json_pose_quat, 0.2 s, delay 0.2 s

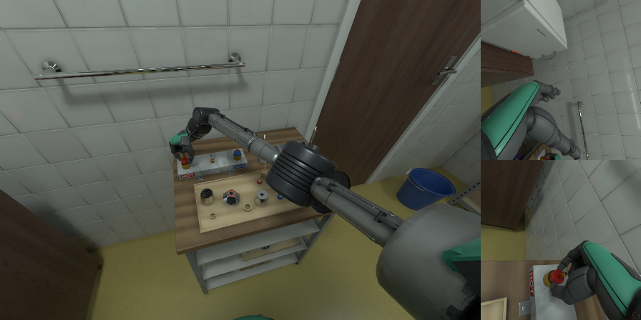R 662 26 71, 1 0 -100, 56 83 0, 14, tips 15 26 124, 15 67 126, 6 43 74, -10 40 66, -22 39 60. L 246 471 440, 85 -50 17, -53 -75 41, 96, tips 15 12 123, 21 -106 124, 4 -106 125, -13 -107 122, -28 -104 102. Base. Head -16 38. Camera 125 -23 549, 69 -22 -69, -27 -96 3
{"right": {"position": [0.662, 0.026, 0.071], "rotation": [0.005, 0.295, 0.956, 0.000], "gripper": 0.014, "thumb": [0.015, 0.026, 0.124], "index": [0.015, 0.067, 0.126], "middle": [0.006, 0.043, 0.074], "ring": [-0.010, 0.040, 0.066], "little": [-0.022, 0.039, 0.060]}, "left": {"position": [0.246, 0.471, 0.440], "rotation": [0.355, 0.641, -0.035, 0.679], "gripper": 0.096, "thumb": [0.015, 0.012, 0.123], "index": [0.021, -0.106, 0.124], "middle": [0.004, -0.106, 0.125], "ring": [-0.013, -0.107, 0.122], "little": [-0.028, -0.104, 0.102]}, "base": [0.000, 0.000, 0.000], "head": [-0.278, 0.667]}

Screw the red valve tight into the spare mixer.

{"right": {"gripper": 0.000, "thumb": [0.016, 0.040, 0.121], "index": [0.017, 0.053, 0.122], "middle": [0.006, 0.043, 0.071], "ring": [-0.010, 0.040, 0.063], "little": [-0.020, 0.039, 0.056]}, "left": {"position": [0.246, 0.471, 0.441]}, "head": [-0.276, 0.666]}
